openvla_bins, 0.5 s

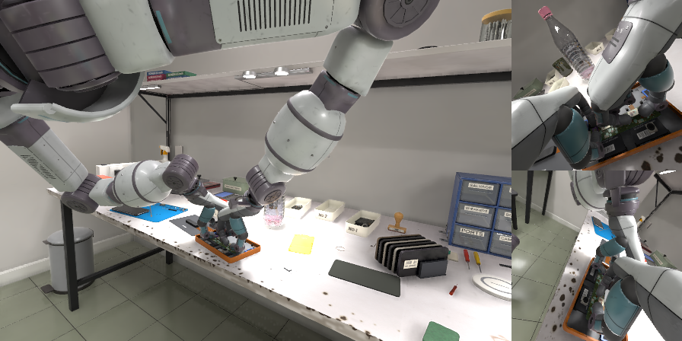R -76 234 763, -5 98 18, -63 -17 76, 6, tips 24 39 133, 27 75 134, 9 56 79. L -134 218 830, -5 99 15, -65 8 -76, 2, tips 24 -42 135, 26 -74 136, 9 -54 93. Base. Camera 362, 4 -99 -16

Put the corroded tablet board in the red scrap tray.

128 128 128 128 128 128 0 128 128 128 128 128 128 128 128 128 128 129 128 128 128 128 0 130 123 125 129 133 124 128 129 122 128 128 128
